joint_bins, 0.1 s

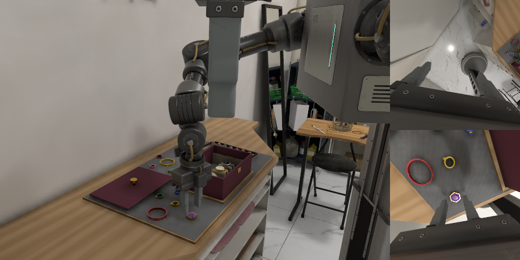R joints 75 -5 -113 80 -66 -11 42, 441 17 51, 0 0 -100, -72 -70 0, 37. L joints -9 136 8 108 -68 41 124, 396 511 492, 0 0 -100, 0 -100 0, 110. Torso joints 875. Base. Camera 408 815 552, 3 -95 -32, -100 -4 2

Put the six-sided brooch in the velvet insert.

127 128 128 127 129 128 127 94 128 128 128 128 128 128 128 255 128 128 128 128
